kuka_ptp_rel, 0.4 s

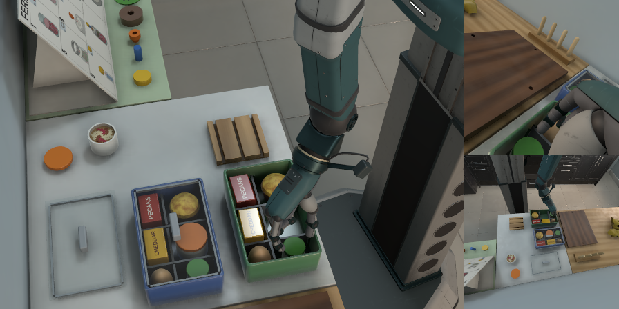R joints -30 73 122 -55 29, 395 229 77, -7 29 -95, 99 13 -3, 29, tips 15 16 124, 14 74 125, 6 45 63. Torso joints 942. Camera 725 746 1076, -24 -57 -78, -93 38 0

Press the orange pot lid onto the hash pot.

PTP_REL {A1 0.01, A2 -1.03, A3 0.85, A4 0.16, A5 -0.01}
GRIP(26.3)
SET_thumb({thumb_x -0.4, thumb_y 1.2, thumb_z 0.0})
SET_index({index_x 1.0, index_y -0.5, index_z 0.0})
SET_middle({middle_x 0.0, middle_y -0.9, middle_z 7.6})
